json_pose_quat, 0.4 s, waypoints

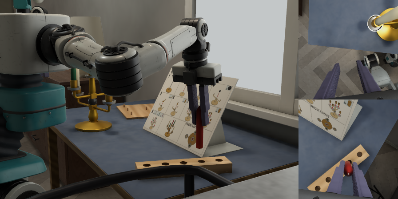R 270 -524 151, 20 0 -98, -1 -100 0, 19. L 347 302 218, 0 0 -100, -15 -99 0, 44. Base. Camera -581 -980 401, 78 59 -19, 60 -80 0
{"right": {"position": [0.270, -0.524, 0.151], "rotation": [0.001, 0.995, -0.003, 0.102], "gripper": 0.019}, "left": {"position": [0.347, 0.302, 0.218], "rotation": [0.001, 0.997, -0.076, -0.001], "gripper": 0.044}, "base": [0.000, 0.000, 0.000]}

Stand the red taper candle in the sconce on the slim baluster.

{"right": {"position": [0.296, -0.418, 0.243], "rotation": [-0.009, 0.991, 0.088, 0.101], "gripper": 0.000}, "left": {"position": [0.348, 0.302, 0.218]}}
